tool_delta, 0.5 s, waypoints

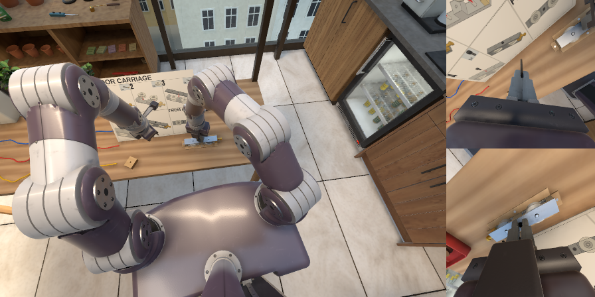R -109 791 447, 0 100 0, -97 0 23, 9. L -302 679 411, -7 94 33, 73 28 -62, 4. Camera 831, 0 90 44, 100 0 0

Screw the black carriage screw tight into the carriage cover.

R500500501500501637491 L500500500500500500496
